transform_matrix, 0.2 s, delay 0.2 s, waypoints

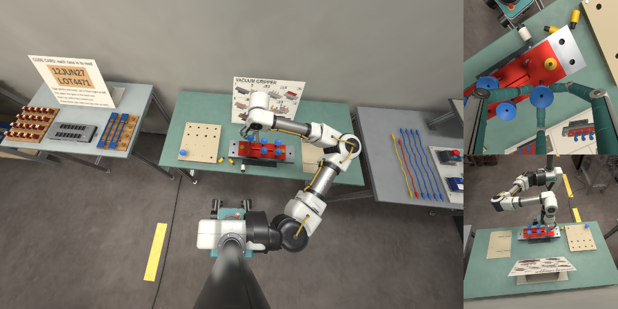R 502 -103 172, 0 0 -100, 91 41 0, 30, tips 0 -20 199, 19 11 199, -19 11 199. Base. Camera 104 -6 954, 36 1 -93, 1 -100 0
matrix: -0.413 0.911 0.000 0.502 0.911 0.413 0.001 -0.103 0.001 0.000 -1.000 0.172; gripper: 0.030; thumb: 0.000 -0.020 0.199; index: 0.019 0.011 0.199; middle: -0.019 0.011 0.199
base: 0.000 0.000 0.000

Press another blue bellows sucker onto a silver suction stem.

matrix: -0.413 0.911 0.013 0.502 0.911 0.413 0.002 -0.105 -0.004 0.012 -1.000 0.156; gripper: 0.015; thumb: 0.000 -0.009 0.196; index: 0.003 0.002 0.193; middle: -0.002 0.002 0.193
